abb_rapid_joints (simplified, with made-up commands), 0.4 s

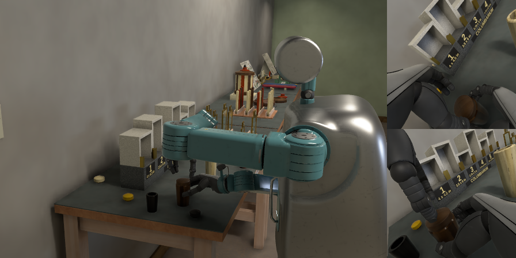R joints 15 23 -48 125 -45 -75 140, 496 -121 43, 80 45 -39, 48 -88 -1, 44, tips 15 17 124, 22 76 125, 4 77 125. L joints 102 0 -94 92 55 -74 75, 500 -119 114, 0 0 -100, -92 39 0, 59, tips 15 -9 124, 21 -84 125, 4 -84 125. Torso joints 238. Base. Camera 45 1150 612, 30 -92 -25, -95 -32 1
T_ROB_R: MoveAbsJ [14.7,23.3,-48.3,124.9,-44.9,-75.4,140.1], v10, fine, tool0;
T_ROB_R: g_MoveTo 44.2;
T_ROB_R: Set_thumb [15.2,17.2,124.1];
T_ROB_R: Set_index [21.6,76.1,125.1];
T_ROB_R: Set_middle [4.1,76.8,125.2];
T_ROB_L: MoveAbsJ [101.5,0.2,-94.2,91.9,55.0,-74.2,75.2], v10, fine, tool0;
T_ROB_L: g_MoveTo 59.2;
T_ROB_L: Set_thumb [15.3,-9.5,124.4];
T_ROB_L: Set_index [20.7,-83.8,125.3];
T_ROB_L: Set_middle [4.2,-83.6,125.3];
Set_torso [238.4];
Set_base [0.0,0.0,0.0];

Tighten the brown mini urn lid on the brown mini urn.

T_ROB_R: MoveAbsJ [15.2,23.8,-48.9,124.8,-44.7,-75.9,140.7], v10, fine, tool0;
T_ROB_R: g_MoveTo 29.8;
T_ROB_R: Set_thumb [16.2,32.9,121.4];
T_ROB_R: Set_index [21.1,66.8,123.9];
T_ROB_R: Set_middle [4.1,70.7,124.0];
T_ROB_L: MoveAbsJ [99.3,-0.3,-97.3,91.4,52.1,-71.6,77.0], v80, fine, tool0;
T_ROB_L: g_MoveTo 59.0;
T_ROB_L: Set_thumb [15.2,-10.2,124.4];
T_ROB_L: Set_index [20.8,-83.6,125.3];
T_ROB_L: Set_middle [4.2,-83.4,125.3];
Set_base [0.0,-0.2,0.0];
